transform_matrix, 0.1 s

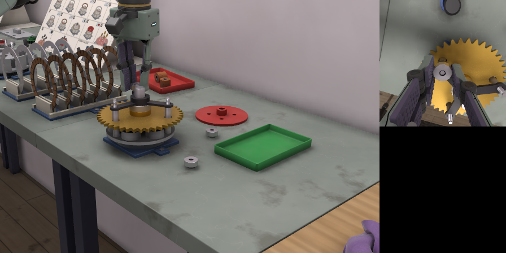R 558 -244 110, 0 0 -100, 16 -99 0, 23. Base. Camera -193 -908 417, 76 53 -38, 58 -81 1
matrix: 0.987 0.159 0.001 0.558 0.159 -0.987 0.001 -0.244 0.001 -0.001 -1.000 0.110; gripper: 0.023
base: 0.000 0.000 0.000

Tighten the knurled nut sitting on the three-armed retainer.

matrix: 0.944 -0.331 0.001 0.558 -0.331 -0.944 0.000 -0.243 0.001 -0.001 -1.000 0.110; gripper: 0.013
